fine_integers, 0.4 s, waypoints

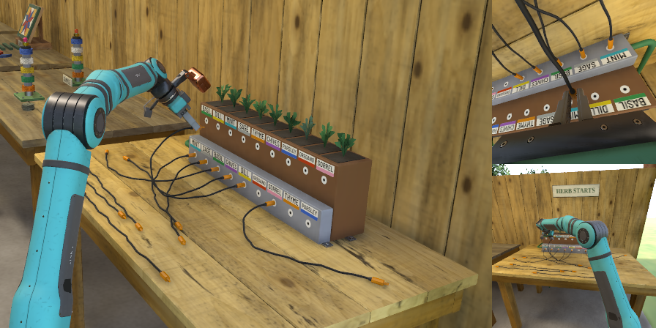R 682 662 1004, 66 -3 -75, 4 100 -1, 12. Base. Camera -48 -1141 1547, 43 84 -32, 90 -44 5
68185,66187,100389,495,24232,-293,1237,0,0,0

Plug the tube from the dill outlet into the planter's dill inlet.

72870,69894,99094,-1232,24190,488,29,-7,-5,-1
